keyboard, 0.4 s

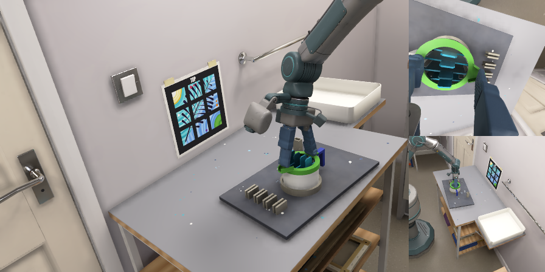R 135 501 804, -25 95 -17, -78 -30 -54, 90. Camera 619, -7 44 90, 99 17 0

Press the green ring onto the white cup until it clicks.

> r6 w1 i1 l1
